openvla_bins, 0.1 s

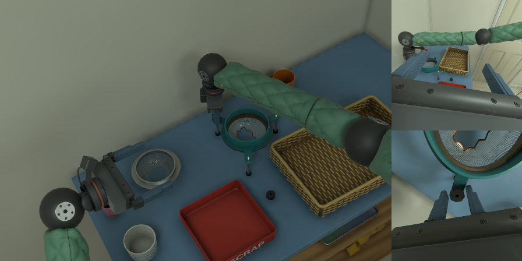R 67 -50 1580, 9 64 77, -1 77 -64, 36. L -94 77 1051, 83 -39 39, 55 66 -51, 110. Camera 1288, -9 -63 -77

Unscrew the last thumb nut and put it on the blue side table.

128 128 128 128 130 131 83 128 128 128 128 128 128 255
